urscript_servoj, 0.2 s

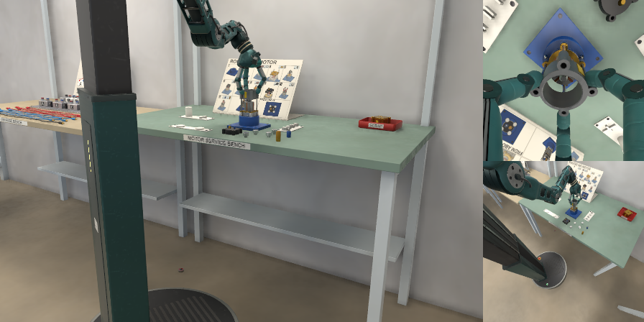R joints -43 39 62 -41 -97 -98, 502 292 1002, 0 0 -100, -69 72 0, 58, tips 0 -36 152, 32 18 152, -34 20 152. Torso joints 826. Base. Camera -343 -1164 1166, 47 84 -26, 87 -49 0
servoj([-0.7446, 0.6804, 1.0823, -0.7071, -1.7004, -1.7106])
rq_move(155)
set_thumb([0.000, -0.036, 0.152])
set_index([0.032, 0.018, 0.152])
set_middle([-0.034, 0.020, 0.152])
set_torso([0.826])
set_base([0.000, 0.000, 0.0000])

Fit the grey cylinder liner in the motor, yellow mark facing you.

servoj([-0.7450, 0.6792, 1.0688, -0.7065, -1.6886, -1.7002])
rq_move(180)
set_thumb([0.000, -0.024, 0.148])
set_index([0.013, 0.011, 0.146])
set_middle([-0.013, 0.006, 0.144])
set_base([0.000, 0.000, -0.0003])
